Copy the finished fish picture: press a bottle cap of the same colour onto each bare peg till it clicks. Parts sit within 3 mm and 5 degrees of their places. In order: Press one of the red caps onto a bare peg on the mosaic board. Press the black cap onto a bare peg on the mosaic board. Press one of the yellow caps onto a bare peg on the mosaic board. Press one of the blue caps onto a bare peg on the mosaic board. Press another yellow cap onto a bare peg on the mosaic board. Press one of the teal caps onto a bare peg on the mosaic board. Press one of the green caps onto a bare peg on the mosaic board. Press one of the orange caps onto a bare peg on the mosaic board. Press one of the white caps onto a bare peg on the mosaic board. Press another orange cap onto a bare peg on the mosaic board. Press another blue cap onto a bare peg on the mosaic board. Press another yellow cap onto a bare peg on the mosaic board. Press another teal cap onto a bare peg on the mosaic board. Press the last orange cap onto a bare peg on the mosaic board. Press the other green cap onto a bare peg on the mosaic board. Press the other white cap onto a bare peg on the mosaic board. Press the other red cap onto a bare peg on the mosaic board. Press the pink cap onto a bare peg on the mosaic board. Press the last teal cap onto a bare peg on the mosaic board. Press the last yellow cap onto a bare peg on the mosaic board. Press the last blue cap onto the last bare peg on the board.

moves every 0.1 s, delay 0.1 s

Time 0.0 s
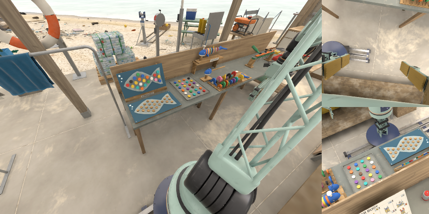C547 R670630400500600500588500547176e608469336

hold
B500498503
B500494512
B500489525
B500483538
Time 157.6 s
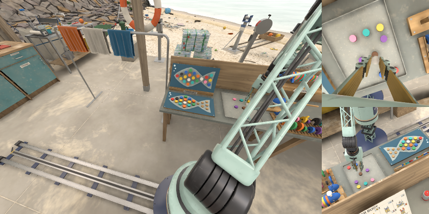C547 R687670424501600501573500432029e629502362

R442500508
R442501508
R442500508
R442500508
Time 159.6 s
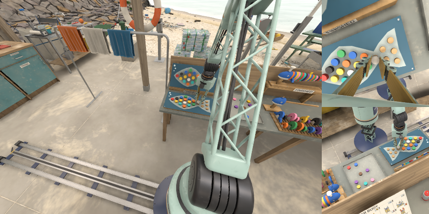C547 R586676437500600500573500432029e571488381

hold
R501505501
R501509501
R500510501
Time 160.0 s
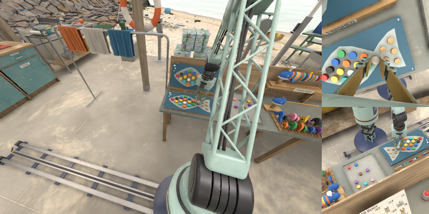C547 R586676437500600500573500432029e572489382

R500508500
R500508500
R500510500
R500509500
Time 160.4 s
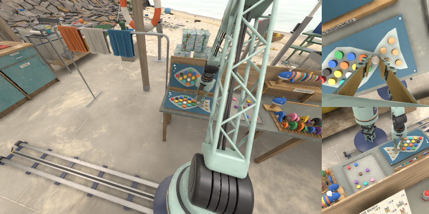C547 R587680437500600500573500432029e572491384

R500507500
R500504500
hold
hold
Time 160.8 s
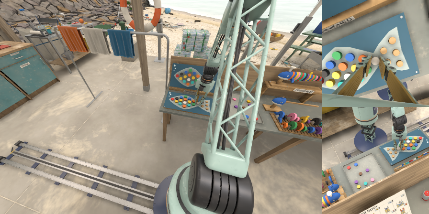C547 R587683437500600500573500432029e572493385

R500500500
R500498500
R500497500
hold
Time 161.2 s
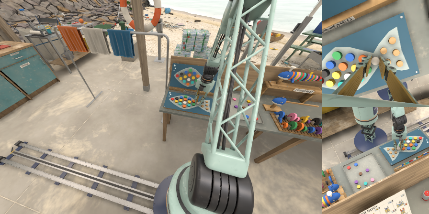C547 R587682437500600500573500432029e572493385

hold
hold
R500501500
R500502500500500500510
R500502500500500500506
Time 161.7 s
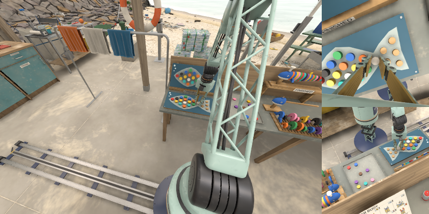C547 R587682437500600500573500432029e572493385

hold
hold
R500499501
R500491501
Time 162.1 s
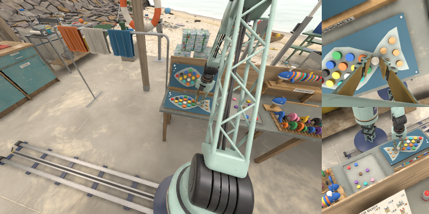C547 R587682437500600500573500432035e572493385

R500484500500500500479
R500486499
hold
hold
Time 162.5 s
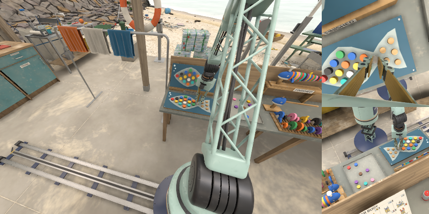C547 R587677437500600500573500432014e572490382

hold
R500502500
R500505500
R500507500
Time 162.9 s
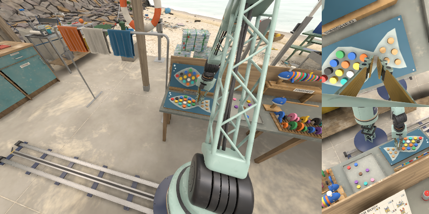C547 R587678437500600500573500432014e572490382

R500507500
R500507500
R499510500
R499513500
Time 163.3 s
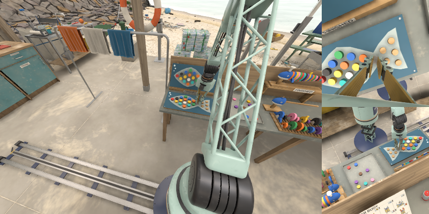C547 R587680437500600500573500432014e572491384

R499516500
R499516500500500500500
hold
hold
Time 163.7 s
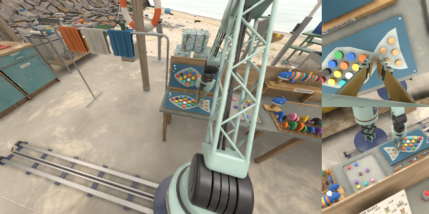C547 R587680438500600500573500432014e572491384

R499502500
R501489500500500500531
R510478496
R521473491
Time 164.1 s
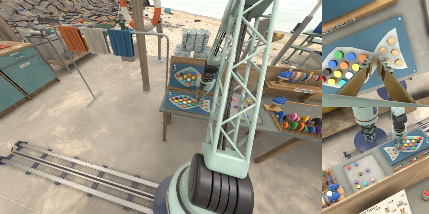C547 R587678437500600500573500432014e572490382

R536480487
R546489483
R552496481
R553499480
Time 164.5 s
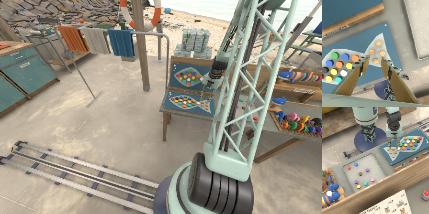C547 R600670432500600500573500432046e579484374

R552500480
R552500480
R552500481
R553501481
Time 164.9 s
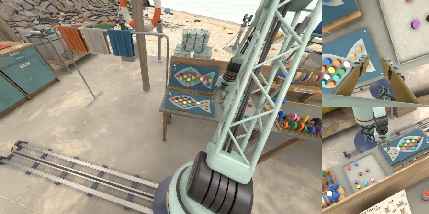C547 R622670424499600501573501432046e594485368

R552501480
R552500480
R553500480
R552501480
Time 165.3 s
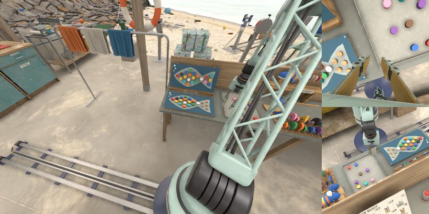C547 R644670416499600501573502432046e607487362

R552501480
R552500481
R552500481
R552501480
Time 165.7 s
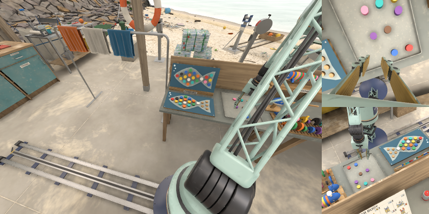C547 R666670408498600501573501432046e620490356

R552502480
R552503481
R548508483
R541514485
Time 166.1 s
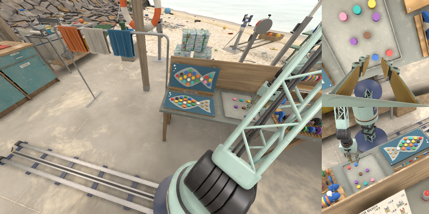C547 R687670400498600500573501432046e633495349

R528518490
R515518494
R505512498
hold
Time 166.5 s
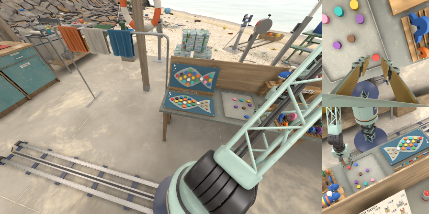C547 R700677395498600500573501432046e642502347

hold
R499500501
hold
hold
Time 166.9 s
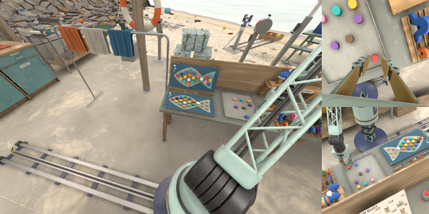C547 R700678395500600500573500432046e642502348

R500507501
R500513501
R500516500
R500511500500500500460
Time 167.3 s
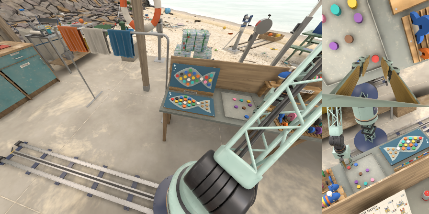C547 R700681395500600500573500432046e643504349

R500506500500500500460
R500503501500500500460
R500501500500500500467
hold
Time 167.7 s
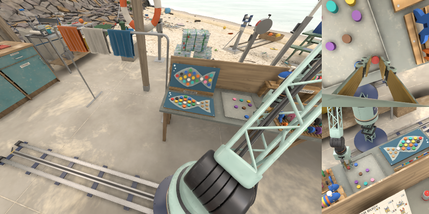C547 R700684395500600500573500432030e644506350

hold
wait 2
R498490501
R494478502
R482468508
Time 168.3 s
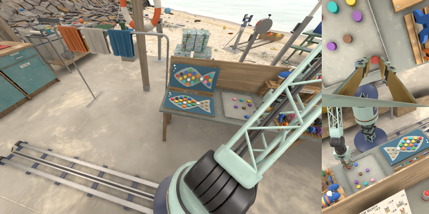C547 R699681395500600500573500432029e643505350

R470469514
R459478518
R454488521
R451496522
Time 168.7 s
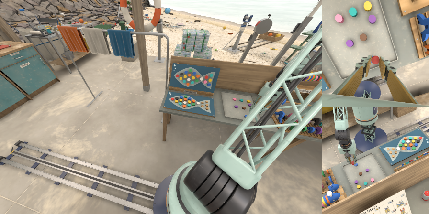C547 R686670401501600500573499432029e633495350

R450500522
R451500522
R451500522
R451500522
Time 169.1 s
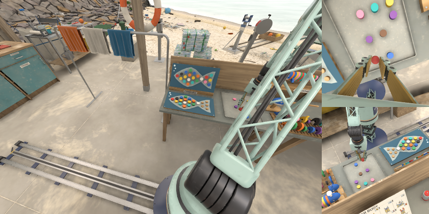C547 R666670410501600499573499432029e620491357

R450500522
R450500522
R450500522
R451500523
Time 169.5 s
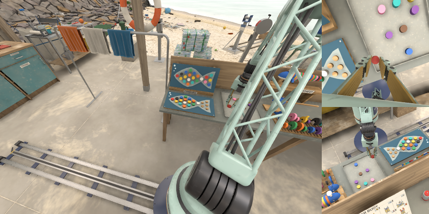C547 R645670419501600499573499432029e608488364

R450501523
R450500522
R450500522
R451501522
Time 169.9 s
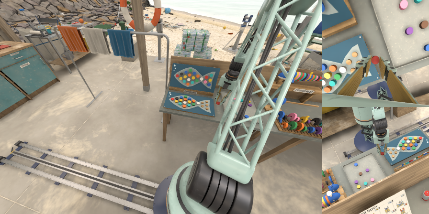C547 R624670429501600499573499432029e595487370

R452502522
R454505521
R459509518
R471514513
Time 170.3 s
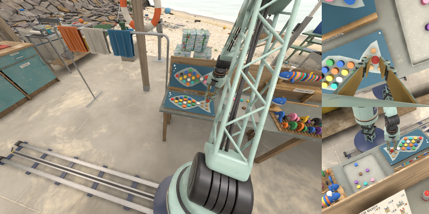C547 R604671437501600499573499432029e582487376

R483515508
R494510504
R499504501
hold
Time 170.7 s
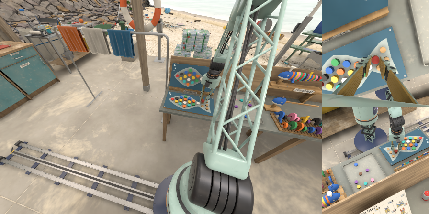C547 R598676440500600499573499432029e578491381

hold
R500505500
R500509501
R501510501
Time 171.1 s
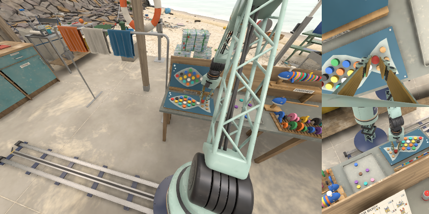C547 R598677440500600500573500432029e578491382

R501508500
R500508500
R500509500
R500508500
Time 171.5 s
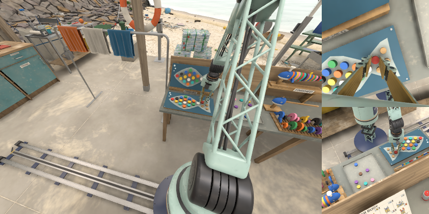C547 R598681440500600500573500432030e579494384

R500509500
R500510500
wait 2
R500504500
R500501500500500500510
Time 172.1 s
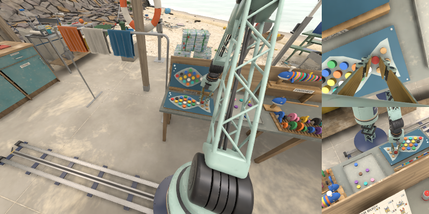C547 R598681441500600500573500432029e579494384

R500500500500500500505
hold
hold
R500498500
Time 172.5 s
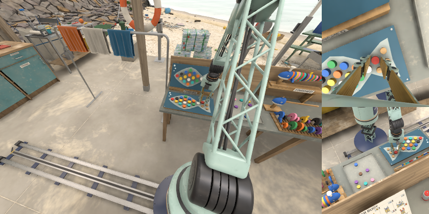C547 R598681440500600500573500432035e579494384

R500494500
R500489500500500500479
R500491500
R500496500
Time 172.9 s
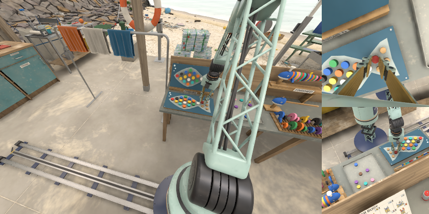C547 R598678440500600500573500432019e579493383

hold
R500501500
R500503500
R500506500
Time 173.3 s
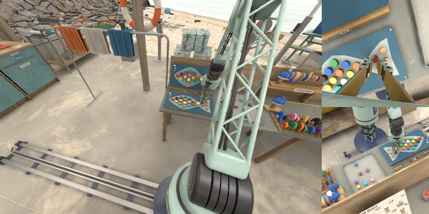C547 R598678440500600500573500432014e579492382

R500506500
R500506500
R500507500
R500511500
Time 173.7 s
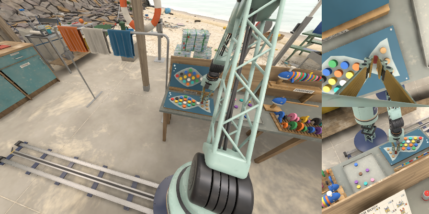C547 R598679440500600500573500432014e579493384

R500514500
R500516500
R500516500
hold
hold
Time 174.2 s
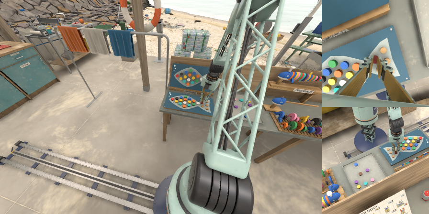C547 R598680441500600500573500432014e579494384

R500502500
R502489501500500500532
R511478502
R523473504
R537481506
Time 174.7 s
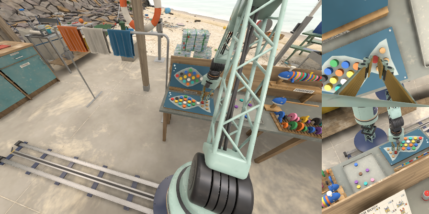C547 R600675441500600500573500432025e579491381

R547490508
R554496509
R555499509
R555500509
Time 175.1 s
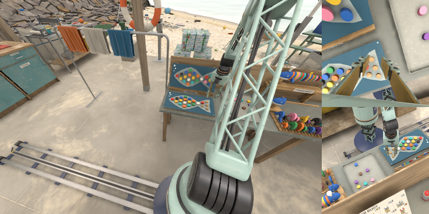C547 R617670444499600500573500432046e589492378

R554500510
R554501509
R554501509
R554501509
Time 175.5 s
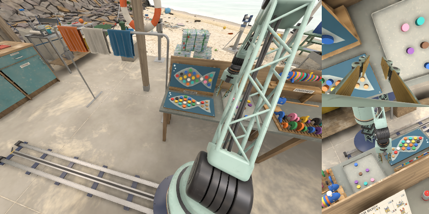C547 R640670448498600499573501432046e602499378

R555501510
R554502509
R554503509
R549509508
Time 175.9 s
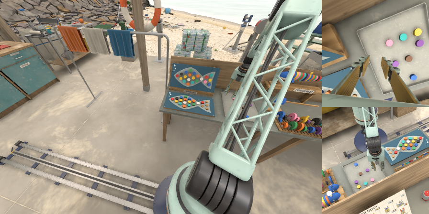C547 R663670452498600499573501432046e615508378

R543514508
R529519506
R516519503
R505512501
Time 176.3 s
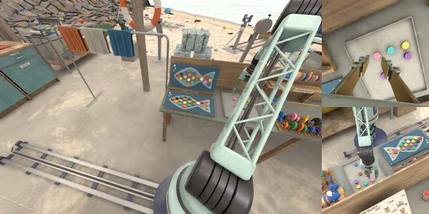C547 R680675455498600499573501432046e625520380

hold
R499499500
hold
R500502500
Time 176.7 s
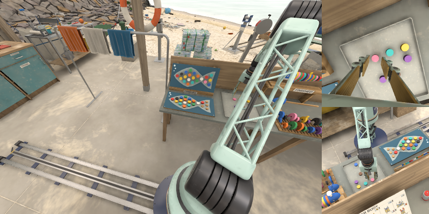C547 R682678455499600500573500432046e626521380

R499507500
R499514500
R500515500
R500511500500500500460
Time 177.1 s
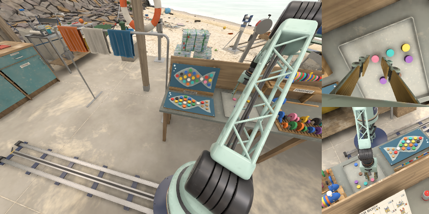C547 R682681455500600500573500432046e626523381

R500506500500500500460
R500504500500500500460
R500502500500500500463
hold
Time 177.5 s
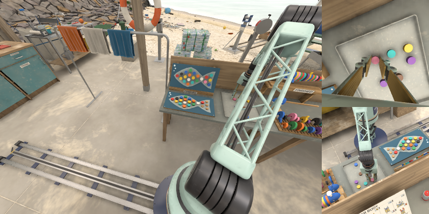C547 R682684455500600499573500432030e627525382

hold
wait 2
R498489500
R493477498
R481467494
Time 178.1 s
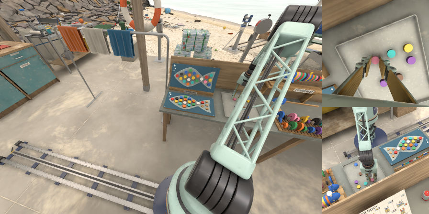C547 R681683455499600500573500432029e626524381

R468469491
R456478487
R450488485
R447496484
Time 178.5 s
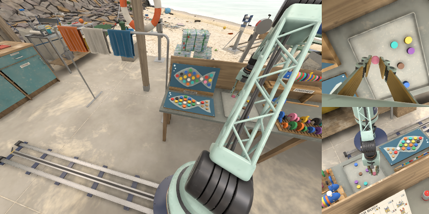C547 R670671452501600501573500432029e618509377

R447499484
R447500485
R447500485
R447500485
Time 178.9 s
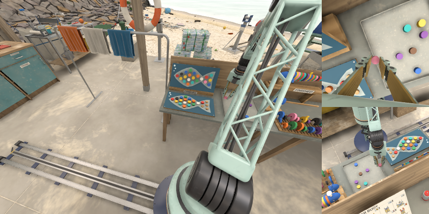C547 R648670445501600501573500432029e606498376

R447500484
R448500484
R447500484
R447501485
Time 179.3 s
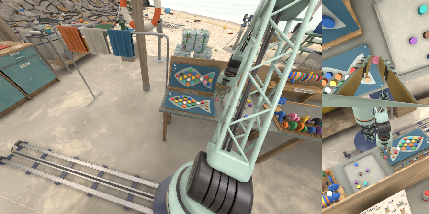C547 R626670438501600501573500432029e593490374

R448502485
R451504486
R456509487
R469513491
